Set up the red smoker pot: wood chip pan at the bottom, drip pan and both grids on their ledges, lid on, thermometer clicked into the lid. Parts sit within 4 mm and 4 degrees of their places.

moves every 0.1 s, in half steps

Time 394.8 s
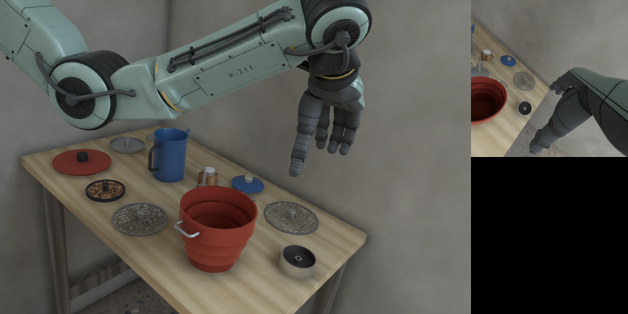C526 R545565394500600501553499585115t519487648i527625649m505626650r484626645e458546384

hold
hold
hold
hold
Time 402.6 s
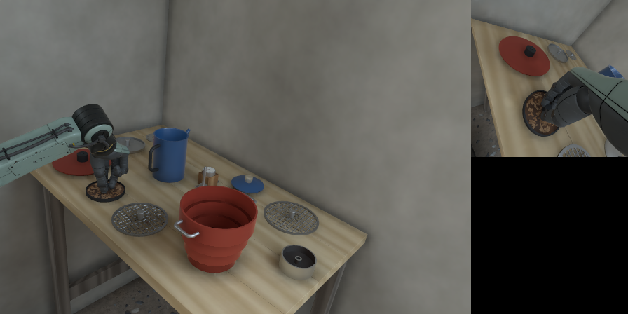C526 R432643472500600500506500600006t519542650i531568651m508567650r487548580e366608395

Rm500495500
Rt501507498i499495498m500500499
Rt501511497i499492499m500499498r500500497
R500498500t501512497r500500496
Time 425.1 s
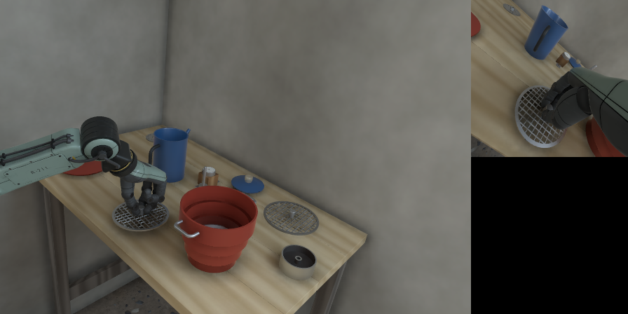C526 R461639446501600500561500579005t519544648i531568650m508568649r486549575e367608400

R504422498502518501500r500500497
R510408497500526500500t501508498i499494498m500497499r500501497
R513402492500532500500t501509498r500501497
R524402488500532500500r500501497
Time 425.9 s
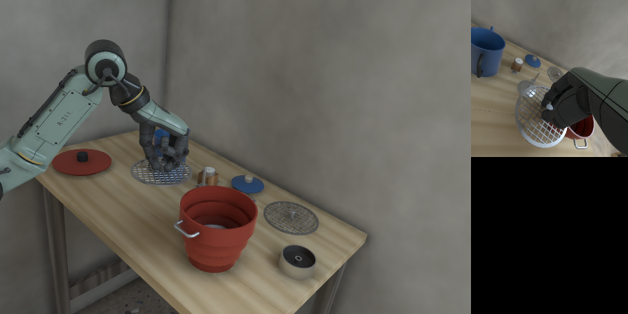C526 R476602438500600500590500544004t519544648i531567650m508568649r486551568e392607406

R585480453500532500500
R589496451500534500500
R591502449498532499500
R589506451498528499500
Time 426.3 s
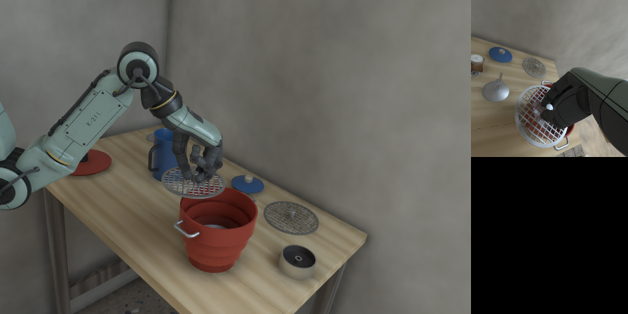C526 R496601427499600501598500521004t519544648i531567650m508568649r486551567e406604407

R584506455498522499500
R568504463500512497500
R547504472500504497500
R525502486
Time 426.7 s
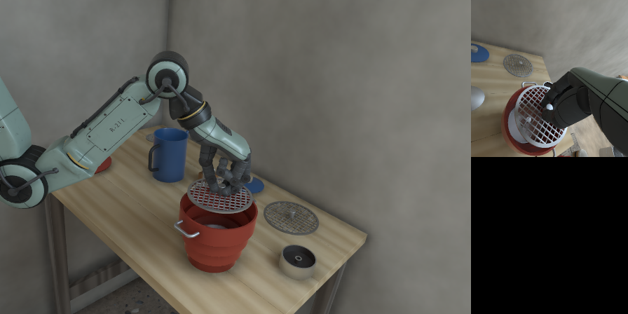C526 R509602420499600501599500513004t519544648i531567650m508568649r486551567e415601406

hold
hold
R499500502498500499500
Rt501509497i498493497r500501500
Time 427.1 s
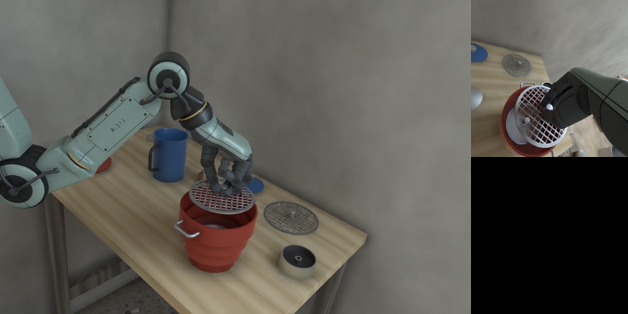C526 R509602420500600500599500513004t519544648i531567650m508568649r486551567e416601406

hold
R498504499
R497518500
R498534503
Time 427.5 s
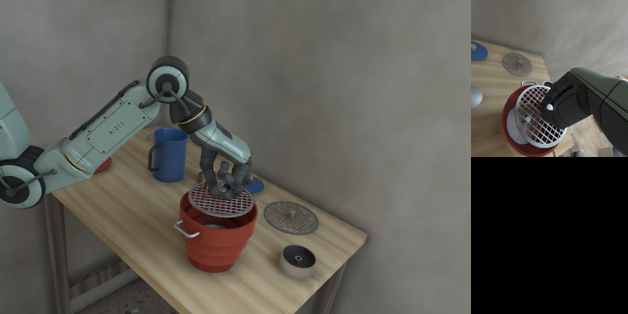C526 R509605420500600500599500513004t519544648i531567650m508567649r486552567e414602406

R498550503
R499560502
R497564500
R497558500
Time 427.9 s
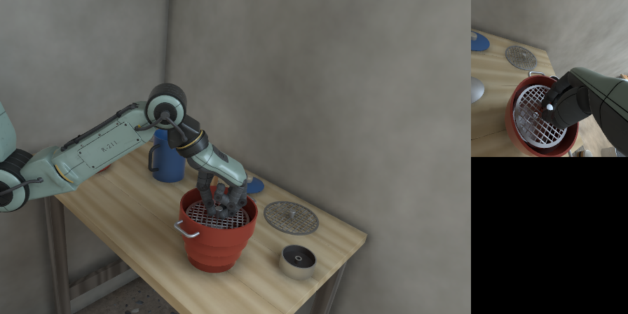C526 R509618420500600500599500513004t519544648i531567650m508567649r486552567e407604405

R500546500
R500536500
R500526500
R500520500t501507498i499495499m500498499
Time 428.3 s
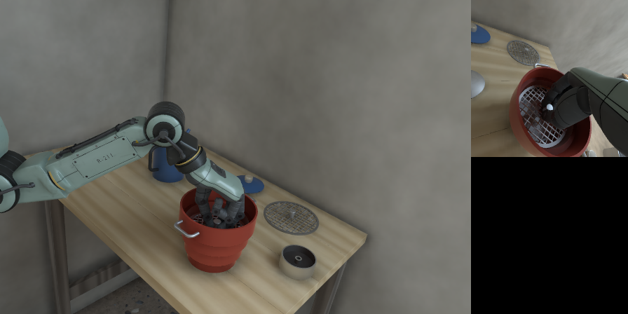C526 R509625420500600500599500513004t519544648i531567650m508567649r486552567e403605405

R500512500t500502500i500498500m500499500
R500504500t500499500i500500499m500501500
Ri500501500
Rt500499500m500501500
Rt500499500i500501500m500501500
Rt500497500i499503500m500503500
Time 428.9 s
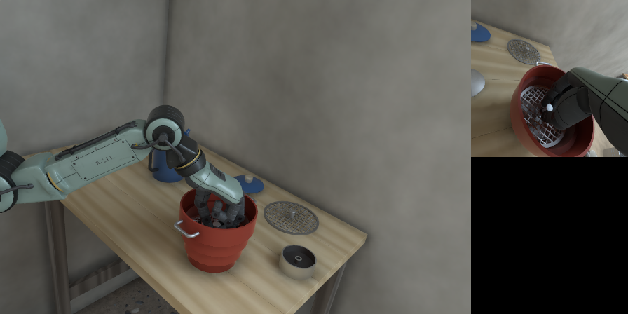C526 R509627420500600500599500513008t518542649i531569650m508569649r486552567e402606405

Rt501493500i500509500m500508500r500498503
Rt501493500i500510499m500509500r500497507
Ri500506499m500505500r500497508
Ri500501500r500499507
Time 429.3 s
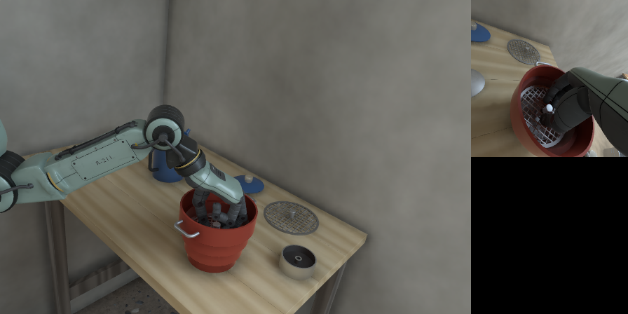C526 R509627420500600500599500513024t519535648i531578649m508578649r486549574e402606405

Rr500500505
R500498500t500497500i500502500m500502500
R500482500i500503500m500503500r500500502
R500462500
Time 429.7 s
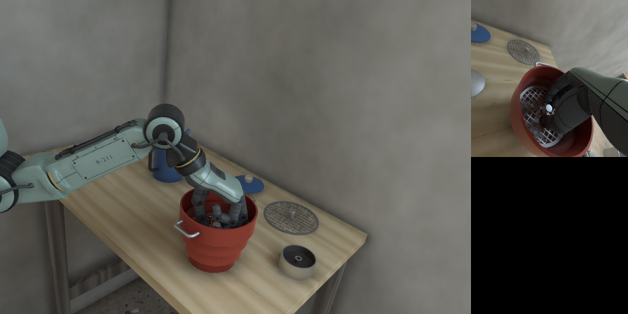C526 R509625420500600500599500513028t519532648i531579649m508580649r486549579e402605405

R504438505
R513422512500498500500
R533420529500496500500
R552432547499494502500
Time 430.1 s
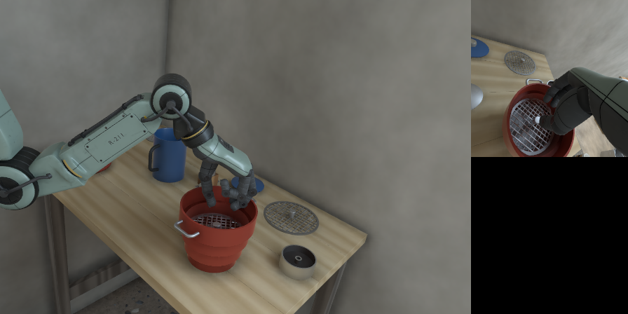C526 R512609423501600500599499514030t519532648i531580650m508581649r486549580e413602407

R566454559499492502500
R574474568502490501500
R577492570503490500500
R577504570501492498500
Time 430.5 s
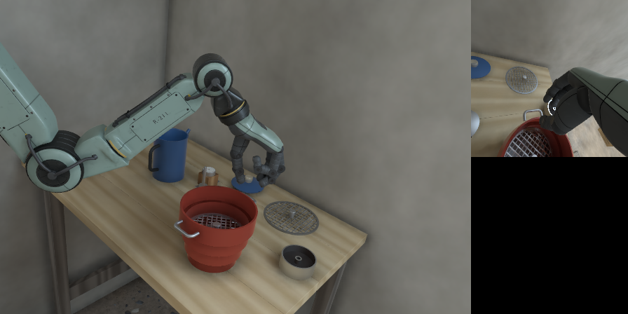C526 R528603438499600500598501521030t519532648i531580650m508581649r486549580e430593413

R577514570500492497500
R579518572501492498500
R577524570501492498500
R573532567502492497500
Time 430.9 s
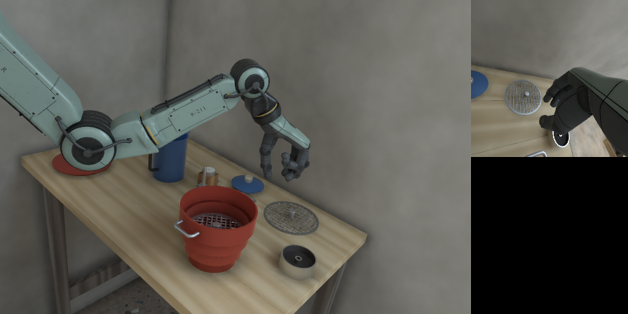C526 R546606453499600499596502527030t519532648i531580650m508581649r486549580e443583420

R566542559502492497500
R557548551501492496500
R546560543501494496500
R535574533
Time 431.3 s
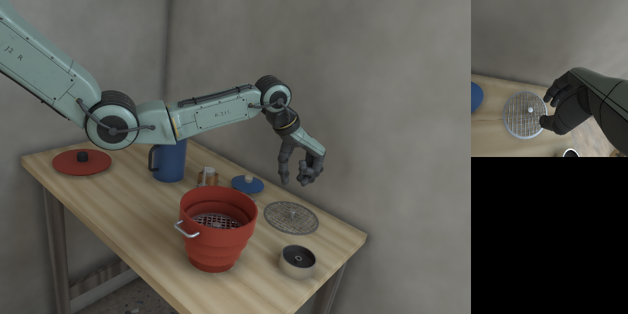C526 R558617465499600499595501533030t519532648i531580650m508581649r486549580e451574426

R526576521501498498500
R515566511
R505550504
R500526500
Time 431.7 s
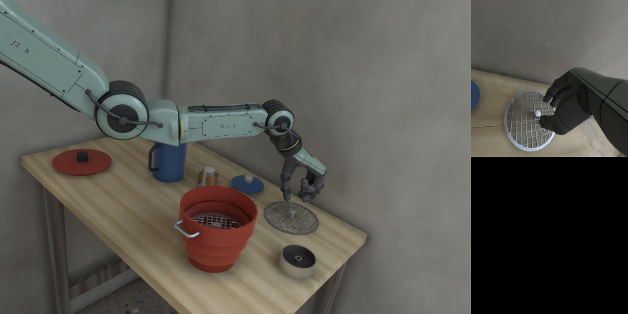C526 R562630468499600500594501534030t519532648i531580650m508581649r486549580e454569427

hold
hold
hold
hold
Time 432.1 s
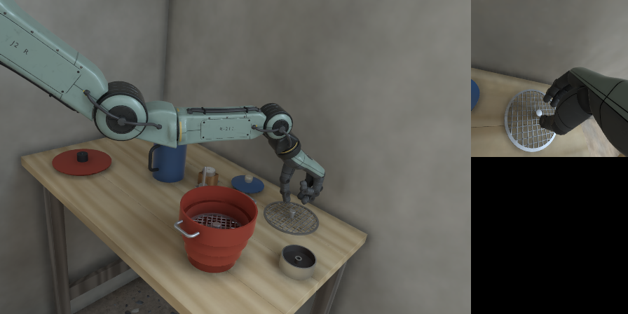C526 R562631468500600500594500533030t519532648i531580650m508581649r486549580e454570427

R502520501
R500540503
R500546503
R502544501t500502500i500499500m500499500
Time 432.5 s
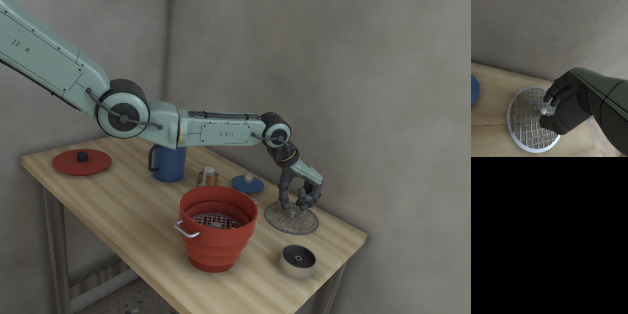C526 R563638469500600500594500533030t519532648i531580650m508581649r486549580e455568428

R500534500t500505500i500496500m500496500
R500522500
R500510500t500504500i500496500m500496500
Rt500503500i500496500m500496500
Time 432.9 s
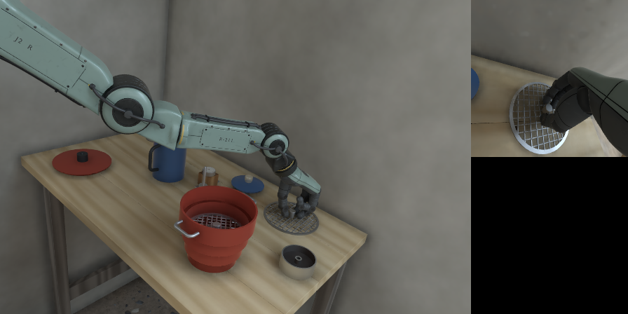C526 R563644469500600500594500533021t519536648i531576650m508577649r486549580e457566428

Rt500503500i500496500m500496500
Rt500504500i500496500m500496500
Rt500504500i500496500m500496500
Rt500504500i500496500m500496500
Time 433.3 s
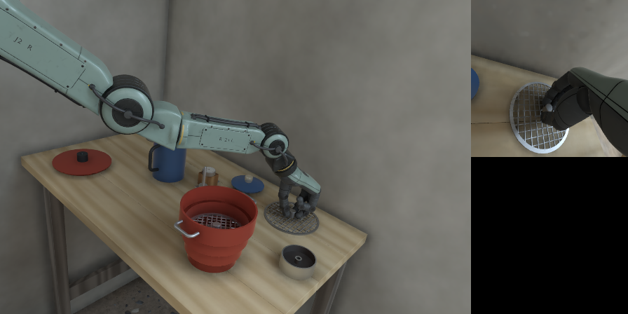C526 R563644469500600500594500533012t519541649i531571650m508572649r486549580e456566428

Rt500504500i500495500m500496500
Rt500504500i499500500m500496500
Rt500499500i500501500m500496500
Rt500502499i500498499m500500499
Rt501506498i500494499m500499499r500500498
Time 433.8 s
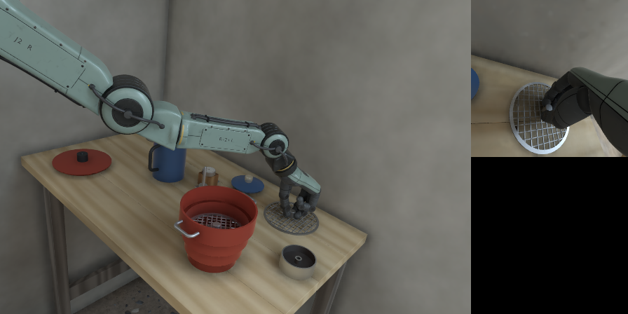C526 R563644469500600500594500533008t519542649i531570650m508567650r486549580e456566428

Ri499496499r500500496
R500498500t500507498i499496499m500498499
R500484500t500508498m500497499r500500497
R500464500t501508498i499496499r500500497
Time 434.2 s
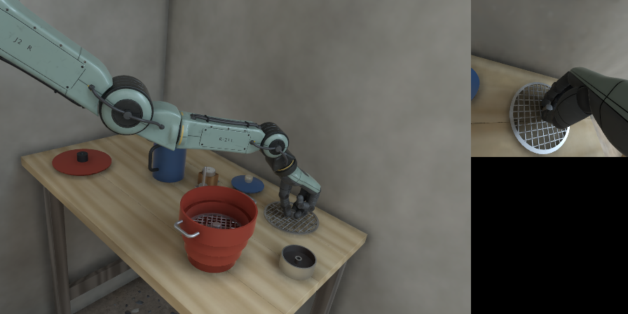C526 R563643469500600500594500533005t519544648i531569650m508568649r486549575e456567428

R498436499r500500497
R495414496i499495498r500501497
R490404490t501509497i499494498m500496498r500501497
R484402484500502500500t501510497i499493498r500501497
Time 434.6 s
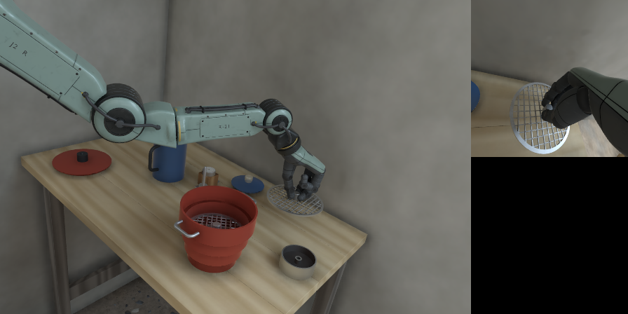C526 R562626468500600500594500533005t519544648i531569650m508568649r486550571e453572427

R473404476r500501497
R465410467499504502500
R453424456499506502500r500501498
R443438446499506502500
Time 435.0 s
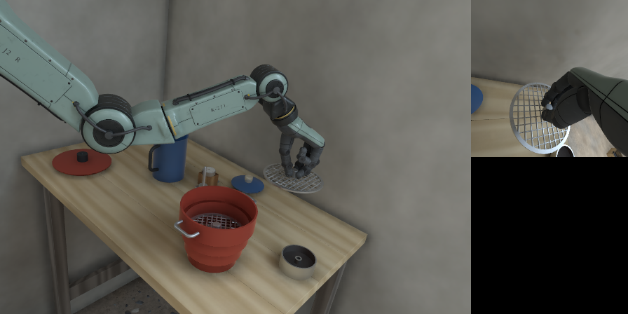C526 R554606461501600500595499530004t519545648i531568650m508567649r486551568e448578424

R432458437500508503500
R427476430500508503500
R422492427499508502500
R419500427499510502500
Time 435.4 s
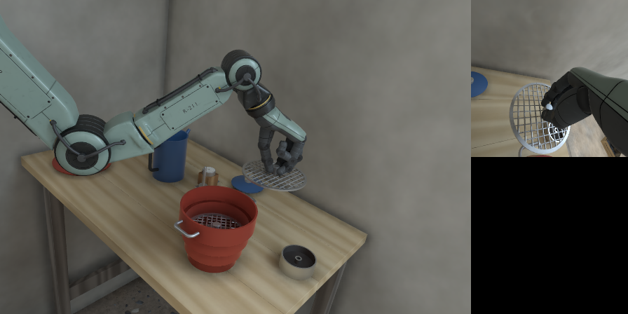C526 R538600446502600500597498524004t519545648i531568650m508567649r486551567e437588417

R420504426499510504500
R420506426499508504500
R422506427499508502500
R424506428499510502500
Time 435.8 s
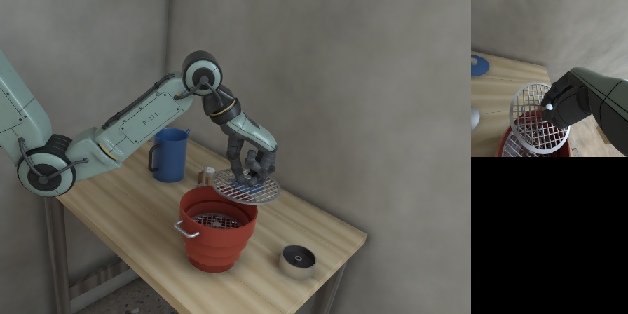C526 R520601430501600501598499518004t519545648i531568650m508567649r486551567e424597410

R434504441499508502500
R451502455499504502500
R473502473498502503500
hold
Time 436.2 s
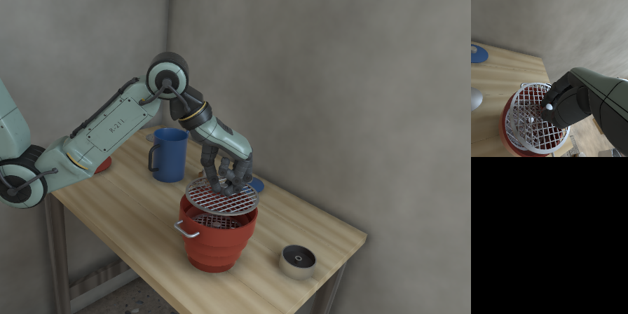C526 R509602420501600500599499514004t519545648i531568650m508567649r486551567e415601406

hold
R500500500
hold
R498512499
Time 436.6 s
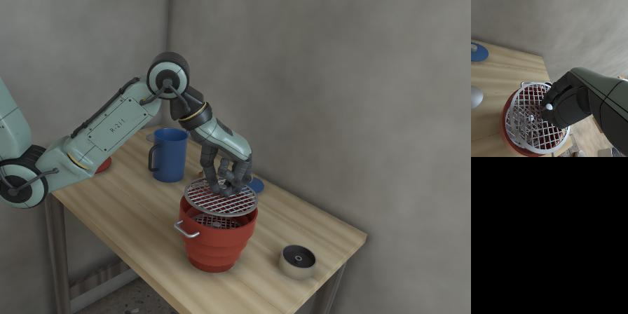C526 R509602420500600500599500513004t519545648i531568650m508567649r486551567e415601406

R499528502
R499542502
R500548500
R498546499
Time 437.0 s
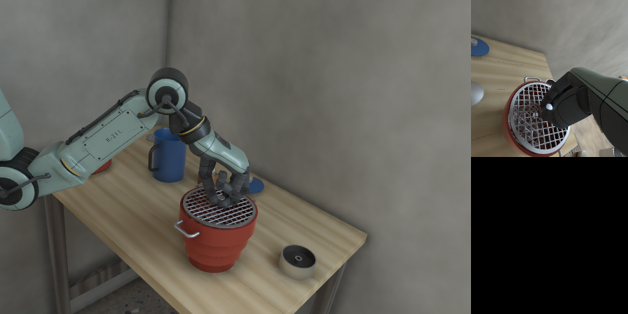C526 R509610420500600499599500513004t519545648i531568650m508567649r486551567e410603405

R500536500
R500528500t502510497i498493497r500501500
R500522500t502509498i498494498
R500514500t501504499i499497499m500498499
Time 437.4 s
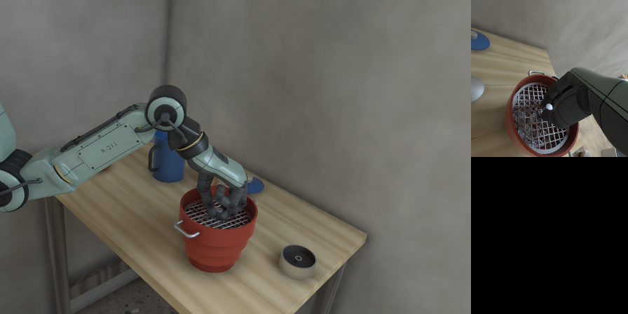C526 R509617420500600500599500513004t519544648i531568650m508567649r486552567e406604405

Rt499500500i501500500m500501500r500499500
Rt500499500i500501500
Ri500501500m500501500
Rt500499500i500501500m500501500
Rt500498500i500502500m500502500
Rt500494500i500507500m500506500r500499502
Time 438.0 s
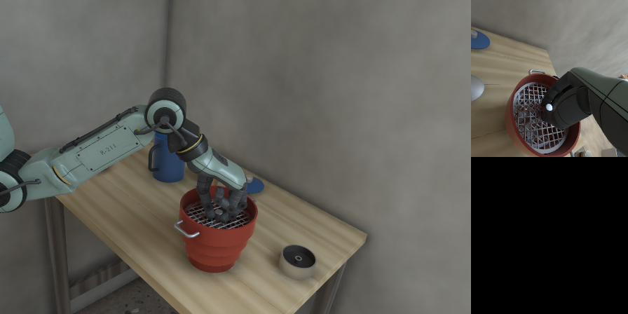C526 R509618420500600500599500513009t519542649i532570650m508570649r486551567e406605405

Rt500492500i499509500m500509500r500499506
Rt500494500i499506500m500506501r500497507
Rr500498507
Rr500499506
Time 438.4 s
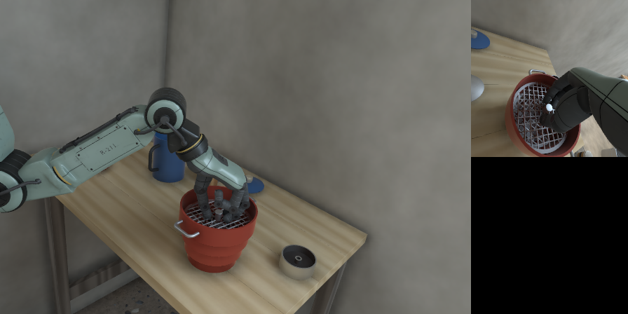C526 R509618420500600500599500513024t519535649i530578650m508578650r486548575e406605405

Ri500499500
Rt500501500
R500490500t500497500i500503500m500503500r500500501
R500472500t500494500i500507500m500507500
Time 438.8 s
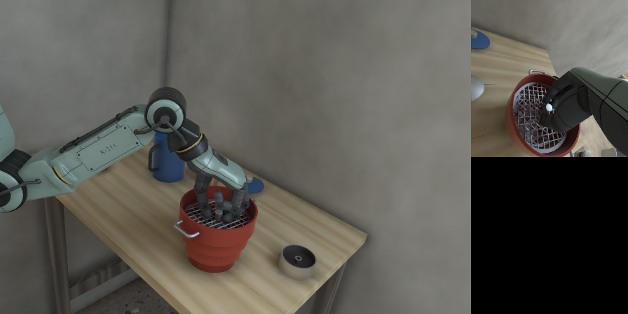C526 R509617420500600500599500513025t519534649i530578650m508578650r486548579e406604405

R490450507500498500500t500490500i500509500m500510500
R476434520502494501500t500492500i500507500
R456438537502486501500
R433458555500478500500
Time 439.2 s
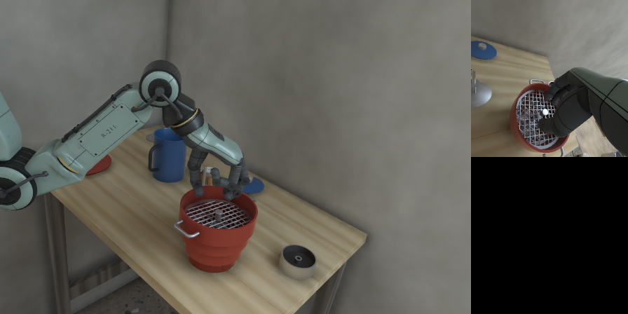C526 R504605424500600500598500519044t519525649i530588650m508588650r486548579e410603406

R421480566500474500500
R417496571499472502500
R417508571500472503500
R417514568500472503500
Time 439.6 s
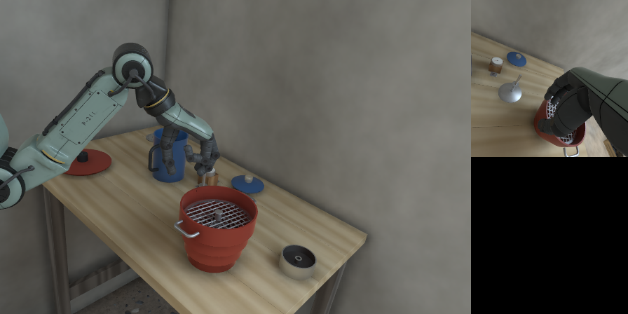C526 R486603439501600500593499538045t519524649i531588650m508588650r486548579e400606408

R417518568502472501500
R417520568502472501500
R417524568500472503500
R418526569500474503500
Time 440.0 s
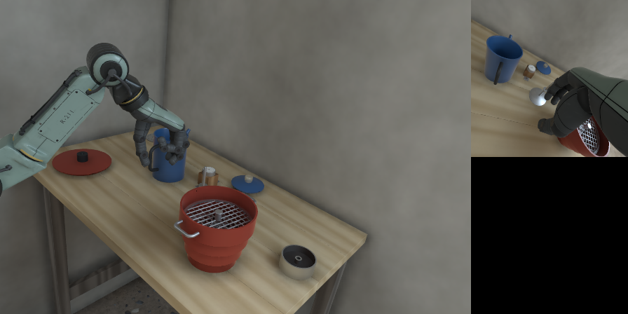C526 R468607454501600499583500556045t519524649i531588650m508588650r486548579e388608407

R418528569502474501500
R418528569502472501500
R418528566502472501500
R418528566502472501500
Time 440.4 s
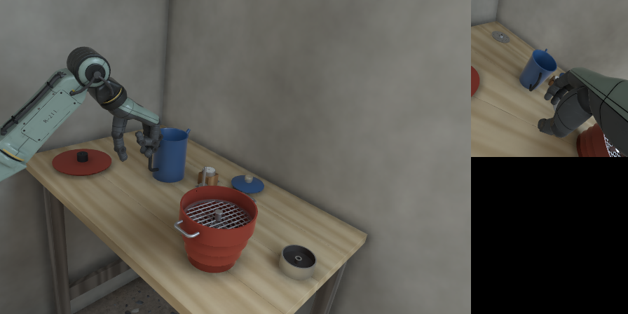C526 R450613469501600499570500572045t519524649i531588650m508588650r486548579e378608403

R418528569502474501500
R418528569503474502500
R417528568503472502500
R418528566502472501500
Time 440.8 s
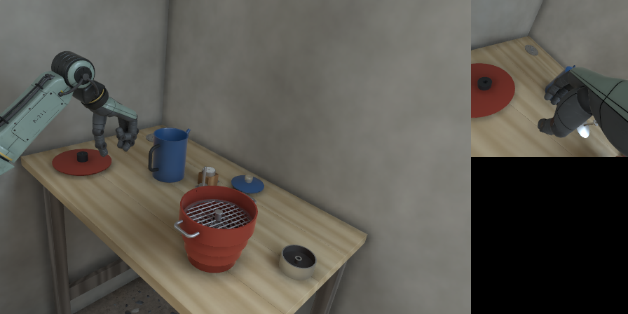C526 R432619484501600500554500584045t519524649i531588650m508588650r486548579e375608399

R419528568500472503500
R418528569500472503500
R418528569502474501500
R419528568502474501500
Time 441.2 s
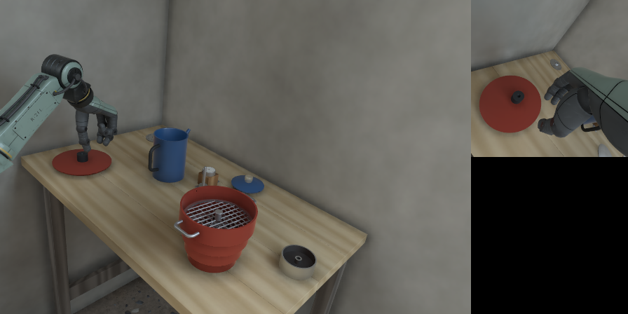C526 R414624499501600499536500593045t519524649i531588650m508588650r486548579e377608400

R430524556502476501500
R447518543503482502500
R467512525503490502500
hold
